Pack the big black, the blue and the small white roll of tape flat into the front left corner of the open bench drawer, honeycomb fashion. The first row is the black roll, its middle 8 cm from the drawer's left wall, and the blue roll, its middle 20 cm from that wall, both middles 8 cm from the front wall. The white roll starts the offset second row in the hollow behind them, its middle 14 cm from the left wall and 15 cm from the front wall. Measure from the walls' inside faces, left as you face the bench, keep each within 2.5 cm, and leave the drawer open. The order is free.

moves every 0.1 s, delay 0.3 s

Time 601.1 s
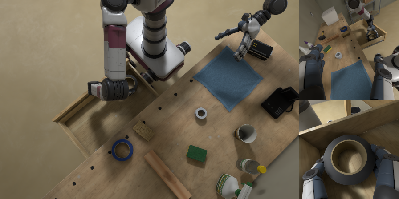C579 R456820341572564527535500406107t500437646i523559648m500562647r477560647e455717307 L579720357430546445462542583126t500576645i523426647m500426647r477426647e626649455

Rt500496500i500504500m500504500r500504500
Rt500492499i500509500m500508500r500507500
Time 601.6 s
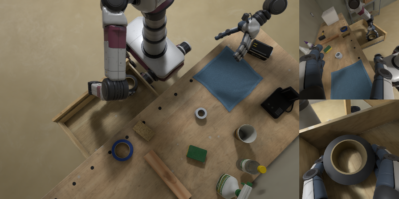C579 R456821341572564527535500406117t500432646i523564648m500566647r477564647e455718307 L579720357430546445462542583126t500576645i523426647m500426647r477426647e626649455

R500498500
R501490499
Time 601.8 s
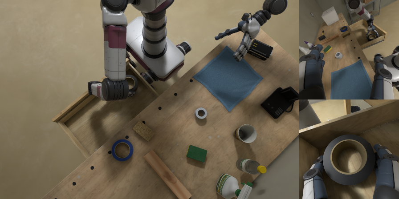C579 R456821341572564527535500406125t500428645i523569647m500571647r477569647e455718307 L579720357430546445462542583126t500576645i523426647m500426647r477426647e626649455

R503479498500502500500t500505500i500496500m500496500r500496500
R508467495500505500500t500513500i500488500m500488500r500487500
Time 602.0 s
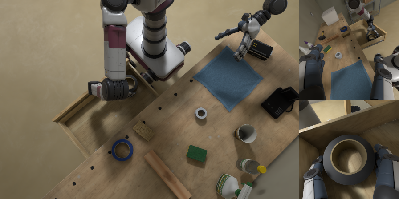C579 R456821341572564527535500406126t500426645i523571647m500572647r477572647e455718307 L579720357430546445462542583126t500576645i523426647m500426647r477426647e626649455

R514458491499508500500i500488500
R522456487499512501500t500510500i500489500m500489500r500488500
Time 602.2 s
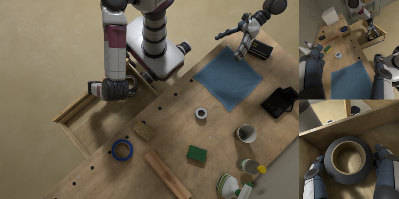C579 R457818341572564527535500406126t500426645i523571647m500572647r477572646e456716306 L579720357430546445462542583126t500576645i523426647m500426647r477426647e626649455

R528457484499516501500t500506500i500489500m500489500r500489500
R532460482499518500500t500506500i500496500m500490500r500495500
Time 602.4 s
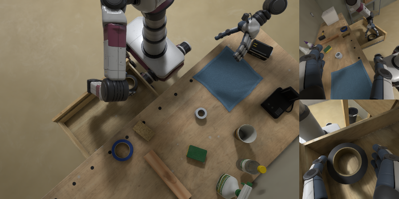C579 R459810339573565523531500405113t500434645i523564647m500564647r477564647e456710304 L579720357430546445462542583126t500576645i523426647m500426647r477426647e626649455

R534463480499519500500t500505500i500496500m500496500r500495500
R536466478499519501500t500507500i500497500m500497500r500497500
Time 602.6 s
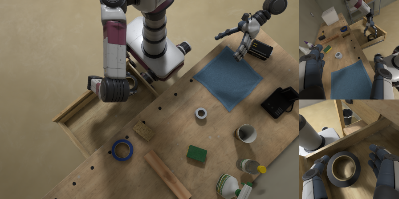C579 R464801336574566515521499402102t500439645i523558647m500559647r477557647e458700301 L579720357430546445462542583126t500576645i523426647m500426647r477426647e626649455

R537469478499519501500t500499500r500497500
R538474478499519501500t500510501i500492500m500492500r500491500
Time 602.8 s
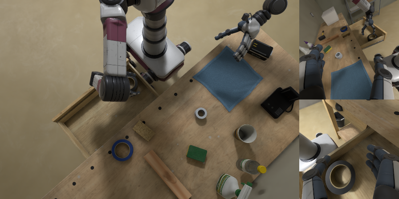C579 R471792332575566504508498400092t500442645i523554647m500552647r477553647e460690300 L579720357430546445462542583126t500576645i523426647m500426647r477426647e626649455

R539478477499519501500t500503500i500498500m500499500r500499500
R540481477499519501500t500510500i500496500m500496500r500496500
